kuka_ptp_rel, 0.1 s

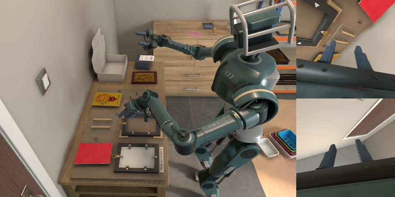R joints 25 53 -8 104 -28 26 53, 543 -272 1281, 62 66 42, -27 69 -67, 48. L joints 75 25 -84 91 -141 70 -172, 611 59 998, 67 -8 -74, 69 45 57, 48. Torso joints 455. Base. Camera 443 871 1870, 4 -74 -67, -100 -3 -2

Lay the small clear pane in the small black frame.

R: PTP_REL {A1 0.07, A2 0.05, A3 -0.06, A4 0.05, A5 -0.02, A6 -0.08, A7 0.06}
L: PTP_REL {A1 2.21, A2 -3.34, A3 -7.19, A4 -3.17, A5 -3.44, A6 -2.68, A7 -0.20}
